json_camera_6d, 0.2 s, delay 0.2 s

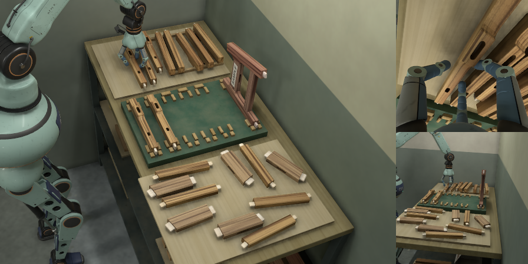R -258 -289 2010, -7 69 72, 92 -24 31, 51, tips 0 -33 146, 29 17 146, -29 17 147. Base. Camera 1315, 7 -69 -72
{"arm": {"position": [-0.258, -0.289, 2.010], "rotation": [-0.388, -0.684, 0.618, 0.919, -0.240, 0.312], "gripper": 0.051, "thumb": [0.000, -0.033, 0.146], "index": [0.029, 0.017, 0.146], "middle": [-0.029, 0.017, 0.147]}, "base": [0.000, 0.000, 0.000]}

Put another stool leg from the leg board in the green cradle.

{"arm": {"position": [-0.261, -0.281, 2.019], "rotation": [-0.389, -0.684, 0.617, 0.919, -0.241, 0.312], "gripper": 0.051, "thumb": [0.000, -0.034, 0.146], "index": [0.029, 0.016, 0.146], "middle": [-0.029, 0.017, 0.146]}, "base": [0.000, 0.000, 0.000]}
